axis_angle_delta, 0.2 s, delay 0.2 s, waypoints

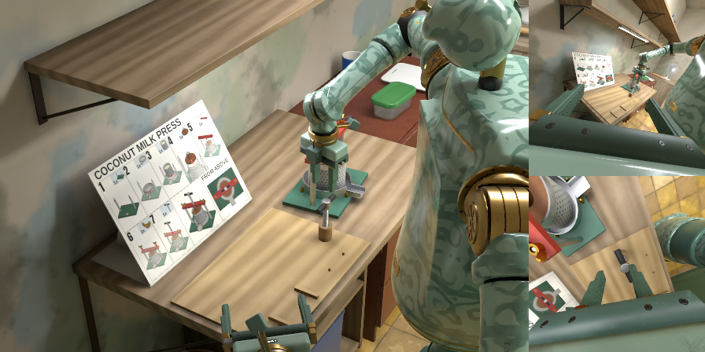R 269 -415 164, -4 -4 -100, -73 68 0, 43. L 380 225 343, 16 -98 -7, -99 -16 5, 110. Base. Camera 322 1128 1175, 5 -84 -54, -100 -5 -2

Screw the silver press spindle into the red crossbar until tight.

right position: -0.5 1.7 -1.0; rotation: 0.75 -0.50 -0.44 3.9
left position: 0.0 0.0 0.0
base: 0.0 0.0 0.0
